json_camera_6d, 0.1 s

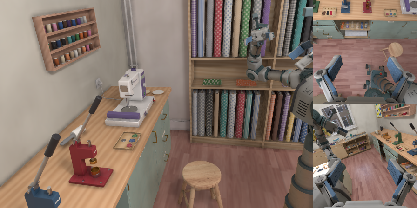R 469 -293 1131, -40 47 -79, -86 11 50, 96. L 429 -130 766, -60 62 50, 27 -43 86, 96. Base. Camera 881, -7 -90 -42
{"right": {"position": [0.469, -0.293, 1.131], "rotation": [-0.323, -0.878, -0.354, -0.857, 0.112, 0.503], "gripper": 0.096}, "left": {"position": [0.429, -0.130, 0.766], "rotation": [-0.750, -0.655, -0.091, 0.274, -0.433, 0.859], "gripper": 0.096}, "base": [0.000, 0.000, 0.000]}

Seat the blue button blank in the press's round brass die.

{"right": {"position": [0.464, -0.290, 1.127], "rotation": [-0.325, -0.876, -0.357, -0.857, 0.113, 0.503], "gripper": 0.096}, "left": {"position": [0.424, -0.126, 0.762], "rotation": [-0.753, -0.651, -0.092, 0.274, -0.438, 0.856], "gripper": 0.096}, "base": [0.027, 0.019, -0.002]}
